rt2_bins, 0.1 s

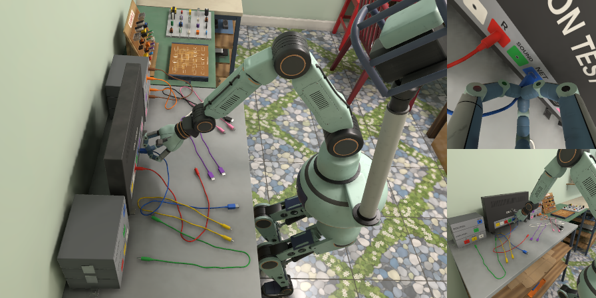R 613 -21 76, 74 0 -67, 23 -94 26, 1, tips 0 -8 133, 6 4 130, -7 8 134. Base. Camera 481 932 1123, -9 -68 -73, -100 4 9

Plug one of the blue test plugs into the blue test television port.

0 131 128 128 127 126 127 253 128 128 128 128 128 128 128 128 128 128 128 128
